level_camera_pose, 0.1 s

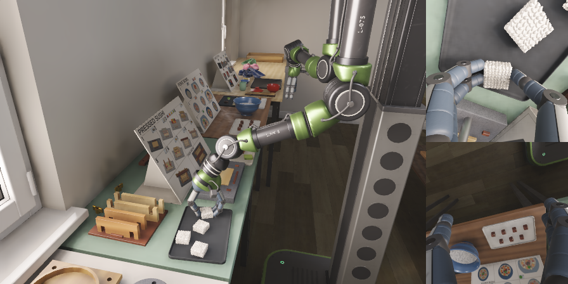R 409 419 1551, 0 100 0, -41 0 -91, 126, tips 0 -75 146, 12 74 147, -12 74 147. L -18 615 818, 0 100 0, -98 0 -20, 35, tips 0 27 146, 12 -25 147, -12 -26 147. Base. Camera 1428, 0 41 91, 100 0 0
R602605638500600500459500409126t500500500i500500500m500500500 L495654454500600500402500480035t500500500i500500500m500500500 B500500500

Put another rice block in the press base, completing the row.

L495654454500600500402500480020t500496498i500503499m500503500
